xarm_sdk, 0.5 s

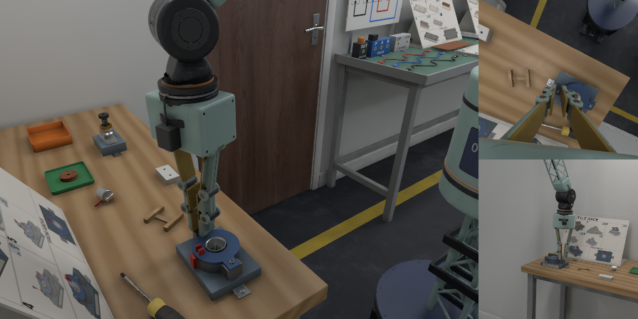R 821 -169 68, 0 0 -100, -32 95 0, 14. Base. Camera 1042 317 487, -47 -74 -49, -84 54 -2
arm.set_servo_cartesian([821.5, -169.5, 68.5, 180.0, -0.1, -161.3])
arm.set_gripper_position(66)
base.move(0.0, 0.0, 0.0)

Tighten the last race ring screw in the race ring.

arm.set_servo_cartesian([821.6, -169.7, 68.4, 179.9, -0.1, -113.4])
base.move(-0.2, 0.0, 0.0)
